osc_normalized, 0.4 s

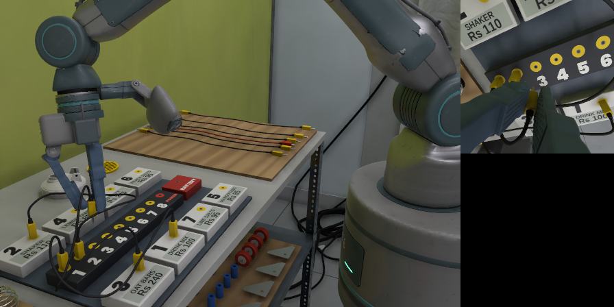R 623 156 965, -11 22 -97, -88 -47 0, 11. Base. Camera 395 750 1283, 2 -93 -36, -100 -2 0

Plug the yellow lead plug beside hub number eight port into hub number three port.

[0.027, -0.030, -0.192, 0.013, 0.002, 0.000, 1.00, 0.000, 0.000, 0.000]
